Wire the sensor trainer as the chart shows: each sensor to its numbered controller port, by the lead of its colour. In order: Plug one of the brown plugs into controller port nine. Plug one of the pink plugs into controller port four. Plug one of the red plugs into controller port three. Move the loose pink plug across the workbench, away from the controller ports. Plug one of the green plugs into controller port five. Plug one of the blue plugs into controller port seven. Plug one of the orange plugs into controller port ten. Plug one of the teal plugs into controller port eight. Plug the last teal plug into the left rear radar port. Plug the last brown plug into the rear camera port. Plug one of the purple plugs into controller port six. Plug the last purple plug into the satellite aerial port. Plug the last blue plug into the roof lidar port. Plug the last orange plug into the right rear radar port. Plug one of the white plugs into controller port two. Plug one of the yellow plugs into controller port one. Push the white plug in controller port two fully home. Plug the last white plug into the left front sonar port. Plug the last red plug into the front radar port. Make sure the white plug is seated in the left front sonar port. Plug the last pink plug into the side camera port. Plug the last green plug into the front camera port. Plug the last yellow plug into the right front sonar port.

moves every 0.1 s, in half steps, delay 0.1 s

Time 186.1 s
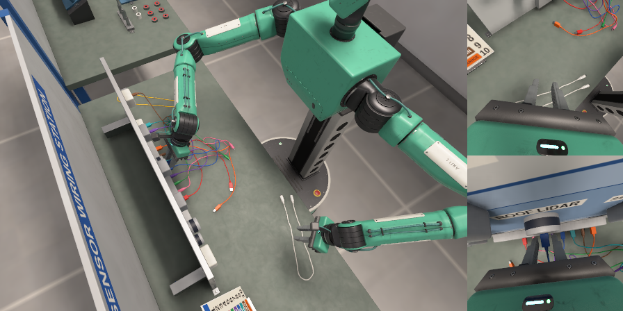C561 R441753382462590478450500587028e457706487 L563764315447582521537500593027e676680312

R543468521
R560476516499500503500
R572494501499498503500
R577520477497496503500
R573544454497496505500e519530443
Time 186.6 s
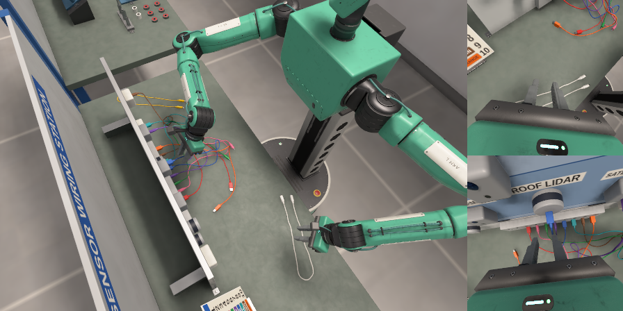C561 R458751382460589476449500586028e458707485 L563764315447582521537500593027e676680312

R571562440496496506500e526536432
R567572435496496506500e533542430
R564580439496494508500e540548432
R561584442496494508500e544548435
R559588442494496506500e547550440
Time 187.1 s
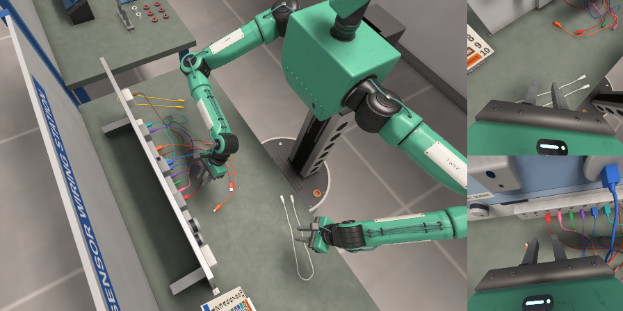C561 R477774363455585472445499584028e467719467 L563764315447582521537500593027e676680312

R556588446494496506500e552550442
R549580452495496504500e551544451
R542568461497496503500e547536457
R529548473e534524470
R516528484496498501500
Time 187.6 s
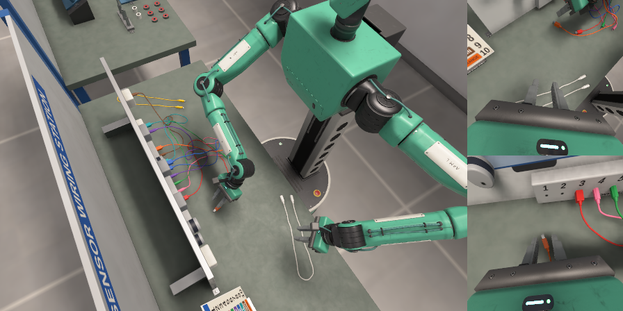C561 R487792352453582468443499582028e480729454 L563764315447582521537500593027e676680312

R507512496
R503502501
R501498502500500500500
hold
hold
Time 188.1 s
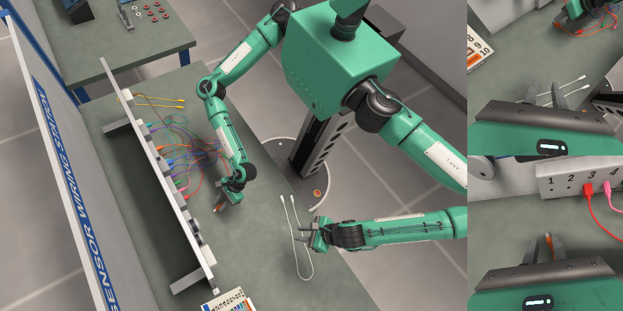C561 R488794351453582467443500582028e481730453 L563764315447582521537500593027e676680312

R505498509500494500500
R510500516500486500500
R510504524500482500500
R511504526500480500500
R512504523500482500500
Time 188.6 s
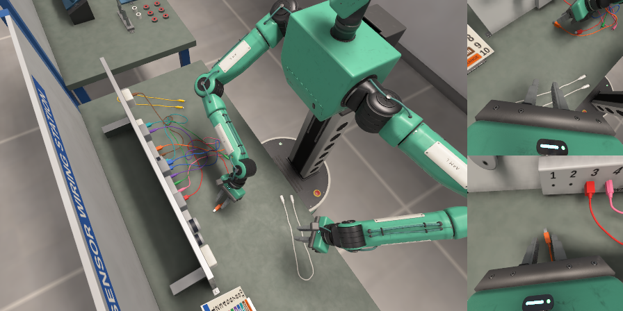C561 R490795355458582462433500574028e478730459 L563764315447582521537500593027e676680312

R509504520500486500500
R506502513500492500500
hold
hold
hold
hold
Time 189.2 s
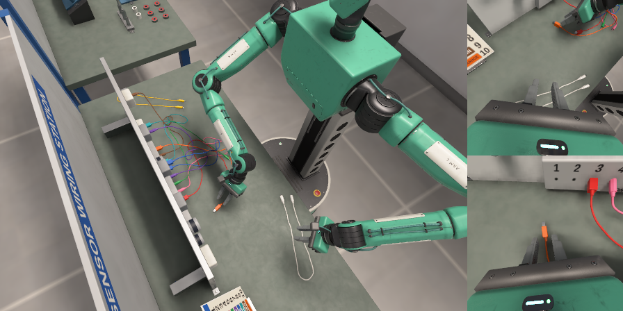C561 R492796357460582459428500570028e476730462 L563764315447582521537500593027e676680312

R494508496500500500496
R490520489502500499494e508500485
R487530485504502499500e512502479
R484532484e515506482
R488526489
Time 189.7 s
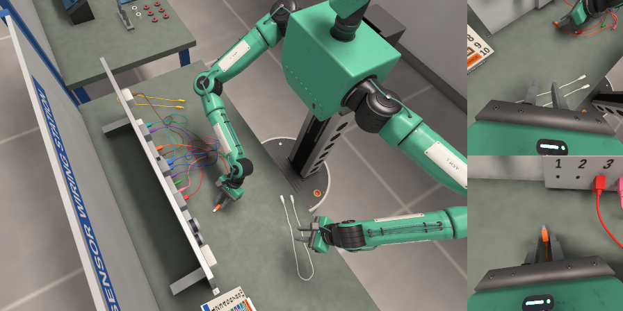C561 R489802354460583461429499570022e478731458 L563764315447582521537500593027e676680312

R492516494
hold
hold
R501498502500500500478
hold
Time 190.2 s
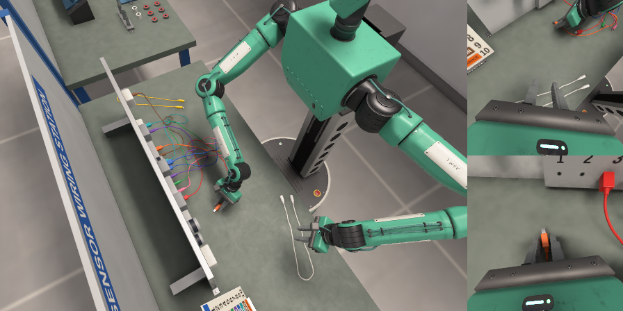C561 R487804353460583461429499570012e480732458 L563764315447582521537500593027e676680312

hold
hold
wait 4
R504490505
R504480507
R508462510
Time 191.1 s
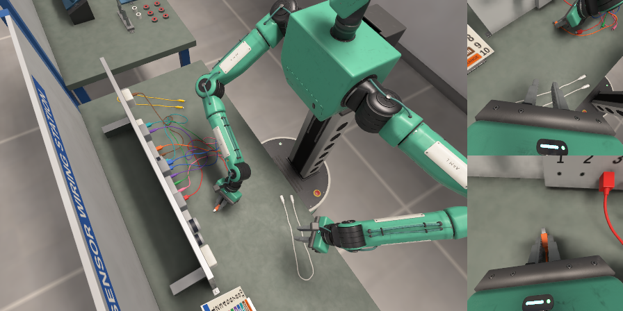C561 R488803353460583461429499570012e479731458 L563764315447582521537500593027e676680312

R513444515497500499500
R523424520496500495500e475474513
R532410525494502494500e471468514
R542400530493502492500e474472517
R546396535491502491500e477474520
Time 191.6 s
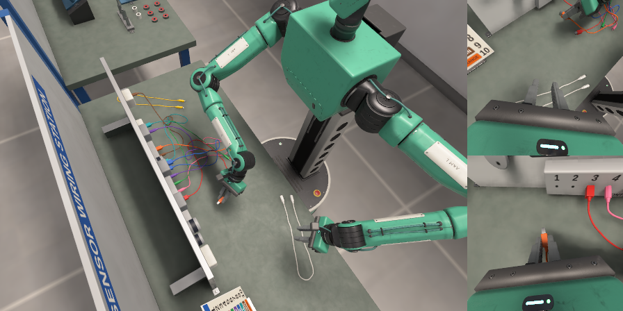C561 R495781359464583458429505571012e472725463 L563764315447582521537500593027e676680312

R543396540488504489500e477476525
R535398549487504487500e475480534
R525406561487504485500e473486553
R512414574484504482500e472488575
R500424589478506480500e471492602
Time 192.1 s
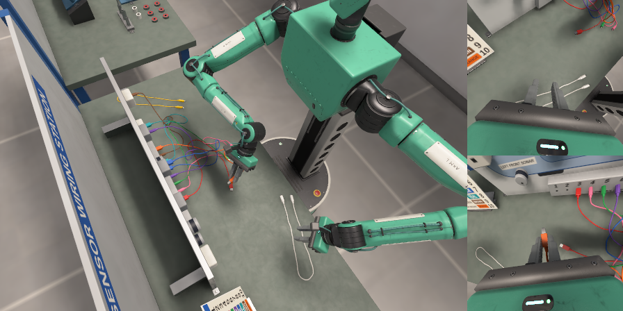C561 R503757371472581449433521571012e465720477 L563764315447582521537500593027e676680312

R492430597476506479500e475494622
R489430601476506479500e484492634
R487432601476506479500e493486644
R480438599474506479500e505480659
R468444595473506477500e519472671
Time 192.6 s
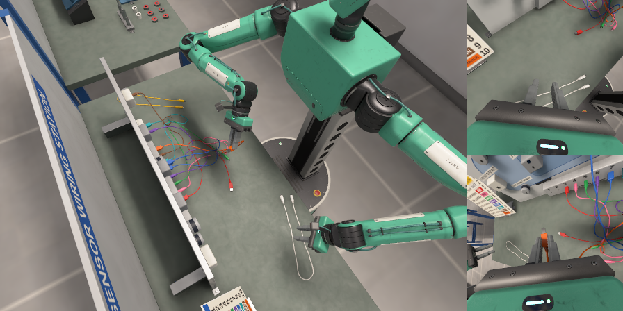C561 R501738397483573433443548567012e461716515 L563764315447582521537500593027e676680312

R450454590470506474500e540462689
R432464586468508473500e560446693
R418474582466508473500e575432680
R414478577465506476500e579424649
R427484560470506480500
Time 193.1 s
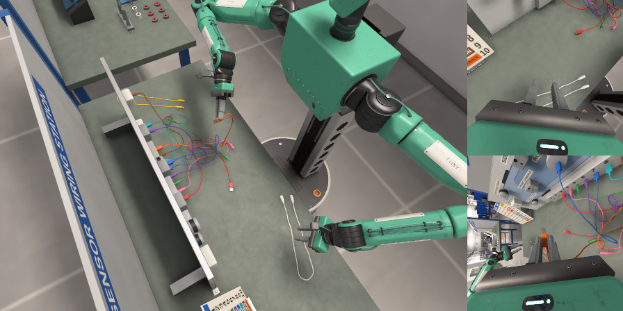C561 R482727423495550414464580549012e478701562 L563764315447582521537500593027e676680312

R446488541480506485500
R458490531484504489500
R460490532484504491500
R461492534486504490500
R464492531486504490500
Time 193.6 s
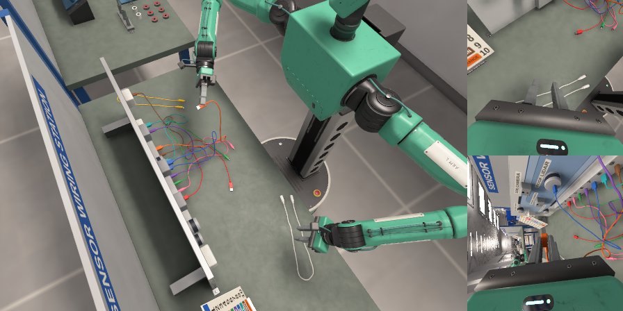C561 R470725432496537407475590537012e487691574 L563764315447582521537500593027e676680312

R465492528487504492500
R465494528487502492500
R465494528487502492500
R467494528487504492500
R461494530485504492500
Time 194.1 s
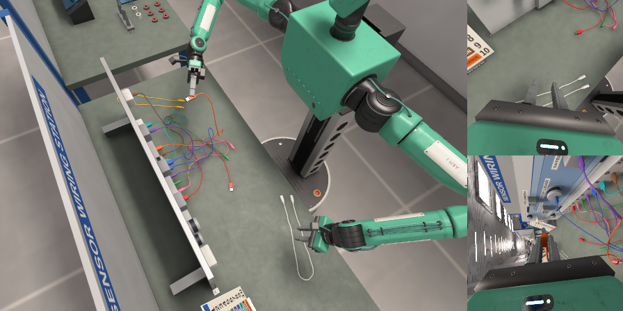C561 R459723440495524403485596525012e493692579 L563764315447582521537500593027e676680312

R453496530484504491500
R447496530484504491500
R441498530484504491500e521562499
R422504532482504491500e521594487
R401510533482504489500e513612468
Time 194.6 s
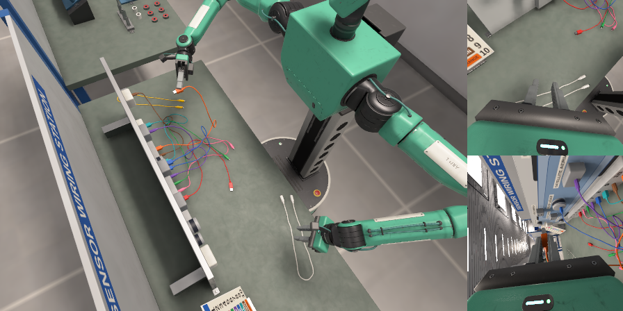C561 R445723447494512401493599512012e498705579 L563764315447582521537500593027e676680312

R398514522484504491500e500612449
R407516506489502493500e491604435
R423516490494502496500e483586430
R438512479497502499500e477566432
R454506477e475538445
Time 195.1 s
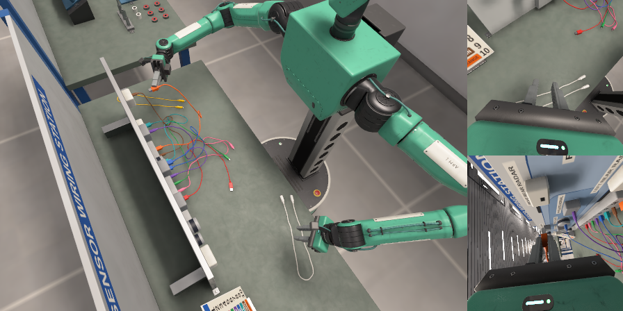C561 R420727450493501400500600501012e495731562 L563764315447582521537500593027e676680312

R468504481
R479502488
R489500493
hold
hold
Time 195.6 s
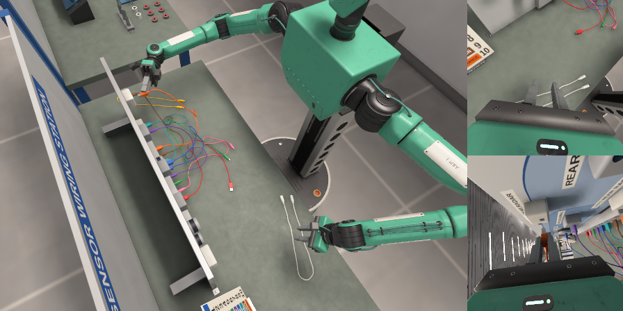C561 R413728446492501400499600501012e492734556 L563764315447582521537500593027e676680312

hold
R501498502
hold
hold
hold
